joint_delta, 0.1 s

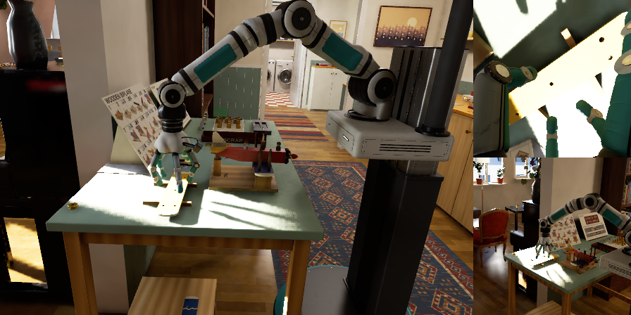R joints -16 52 74 0 54 16, 687 184 60, 0 0 -100, 100 0 0, 75, tips 0 -45 146, 113 -36 129, 27 37 146, -27 37 146, -110 -35 132. Torso joints 709. Base. Camera 514 1087 455, -1 -94 -34, -100 0 4

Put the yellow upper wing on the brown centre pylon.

R500514498500489500501t500499500i500500500m500500500r500500500l498499498 B500500500
